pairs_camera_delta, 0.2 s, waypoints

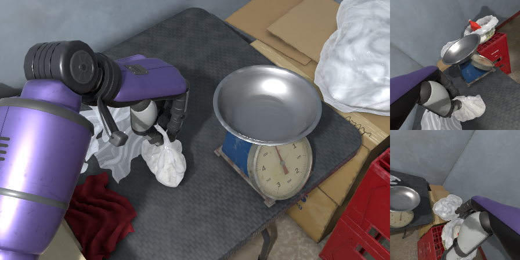R 464 -71 618, 3 60 80, 12 -80 59, 168, tips 26 -18 216, 37 182 218, 7 183 219, -22 184 213, -49 181 180. L -71 8 958, 3 59 81, -73 57 -38, 0, tips 27 -69 216, 38 -93 220, 7 -89 219, -22 -88 213, -48 -91 191. Camera 918, -2 -60 -80

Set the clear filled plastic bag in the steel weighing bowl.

R: position x=+0 y=+0 z=+0 rotation rx=+0.0 ry=-0.1 rz=+0.0 | L: position x=+0 y=-7 z=-10 rotation rx=-0.5 ry=-0.3 rz=+0.3 thumb thumb_x=+2 thumb_y=-20 thumb_z=-7 index index_x=-2 index_y=+16 index_z=-6 middle middle_x=+0 middle_y=+5 middle_z=-3 ring ring_x=+0 ring_y=+0 ring_z=+0 little little_x=-1 little_y=-1 little_z=+0
